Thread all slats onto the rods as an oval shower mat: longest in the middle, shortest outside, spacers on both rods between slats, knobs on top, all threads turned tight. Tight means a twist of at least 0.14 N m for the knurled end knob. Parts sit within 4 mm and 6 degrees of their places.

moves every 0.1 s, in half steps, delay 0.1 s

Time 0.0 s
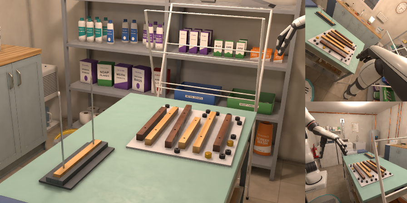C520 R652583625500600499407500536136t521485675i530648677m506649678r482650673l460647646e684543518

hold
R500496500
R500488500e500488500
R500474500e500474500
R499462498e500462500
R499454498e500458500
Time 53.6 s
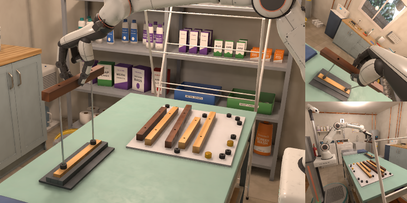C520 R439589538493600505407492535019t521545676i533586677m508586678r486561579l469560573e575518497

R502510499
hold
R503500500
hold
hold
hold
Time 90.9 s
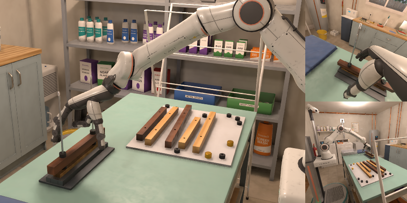C520 R442636524490594467404500529136t521485675i533648677m509648678r486557594l470556585e566528505

R518500507t500512502i500489501m500493500
R539502518503500500500t500517501i500488500m500488500
R563502530504502499500t500513500i500489500m500488500
R583504540506502498500t500509500i500489500m500488500
R595508546506500498500t500511500i500487500m500488500
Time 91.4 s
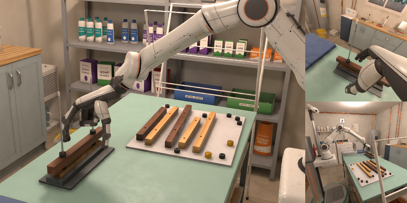C520 R450637527490595469405500530113t522501677i533635678m509637678r486557594l470556585e570524506

R599510548508500497500t500514500i500488500m500488500
R598510546506500495500t500511500i500488500m500488500
R598508543506500495500t500510500i500488500m500488500
R600510545506500495500t500509500i500488500m500488500
R598510546506498495500t500509500i500488500m500488500
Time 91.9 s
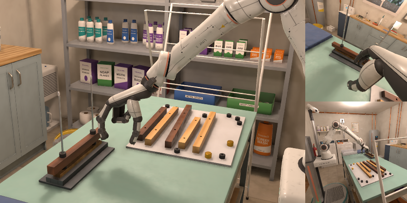C520 R476639540491597476405499531077t521518677i533615678m508617678r486557594l470556585e584515507

R598510549506498495500t500509500i500488500m500488500
R593510550508500494500t500509500i500488500m500488500
R593510552508500494500t500510500i500495500m500489500
R593512555506500495500t500510500i500495500m500495500
R589512560506500495500t500503500m500497500
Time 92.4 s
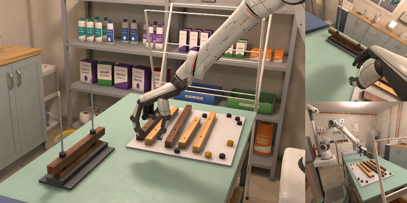C520 R502642554494598483405499531043t521532677i533597678m508597678r486557594l470556585e596510508

R586512563506500495500t500499500i500499500m501500500
R584510564509500496500t500505499i500497499m500496499r500501499l500500499
R582512568509500496500t500503500i501500500m500499500r500501500l500499500
R580512572506500495500t500505499i500498500m500498500r500500499l500500499
R576512573506500495500t500499500i500501500m500501500r500500501l501500500
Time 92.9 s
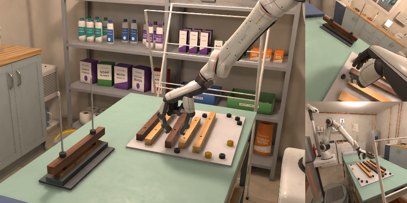C520 R526645572496599490405499531032t522539676i534593678m509593677r486557593l470556584e604509513

R575512576509500496500m500501500
R574512577509502496500i500501500
R573512575506502495500
R570512572508500497500
R562510561508500497500
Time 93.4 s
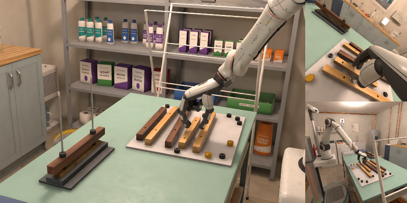C520 R546649593498600496405500532034t521539676i534594678m509594678r486557594l470556584e609512522

R547506545
R527502525505500496500
R509500508
hold
hold
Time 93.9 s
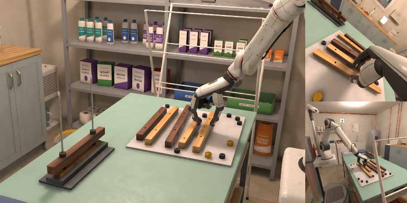C520 R557650603500600500405500532034t521539676i534594678m509594678r486557594l470556584e612514527

hold
hold
hold
R499500496
hold
hold
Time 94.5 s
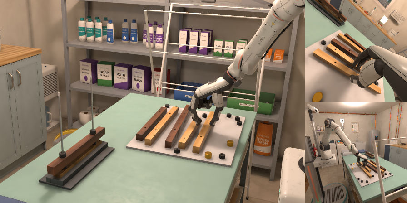C520 R557651603500600500405500532034t521539676i534594678m509594678r486557594l470556584e612514527

hold
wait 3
R502514499500502500500
R504528499
R512524496
R520508493
